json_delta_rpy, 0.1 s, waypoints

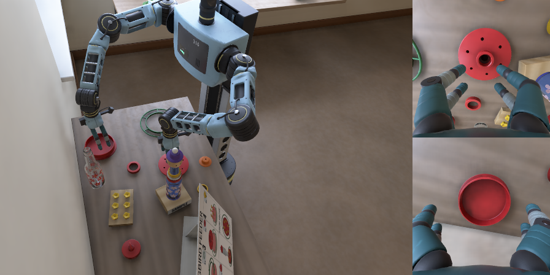R 556 -77 85, 0 0 -100, 8 100 0, 112, tips 19 -79 123, 19 79 123, -19 79 123, -19 -79 123. L 360 190 84, 0 0 -100, 31 95 0, 50, tips 19 33 131, 19 -33 131, -19 -33 131, -19 33 131. Base. Camera 821 824 1162, -46 -44 -77, -77 63 10

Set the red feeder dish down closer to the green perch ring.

{"right": {"position": {"x": 0.0, "y": 0.0, "z": -20.0}, "thumb": {"thumb_x": 0.0, "thumb_y": -0.3, "thumb_z": -0.7}, "index": {"index_x": 0.0, "index_y": -0.3, "index_z": -0.3}, "middle": {"middle_x": 0.0, "middle_y": -0.3, "middle_z": -0.3}, "ring": {"ring_x": 0.0, "ring_y": 0.8, "ring_z": -0.3}}, "left": {"position": {"x": -7.7, "y": 6.4, "z": -20.0}, "grip": 0.28, "thumb": {"thumb_x": 0.0, "thumb_y": -5.5, "thumb_z": -1.5}, "index": {"index_x": 0.0, "index_y": 8.9, "index_z": -2.0}, "middle": {"middle_x": 0.0, "middle_y": 8.5, "middle_z": -2.0}, "ring": {"ring_x": 0.0, "ring_y": -8.5, "ring_z": -2.0}}, "base": {"forward": 0.8, "left": -0.3, "turn_left": 0.0}}
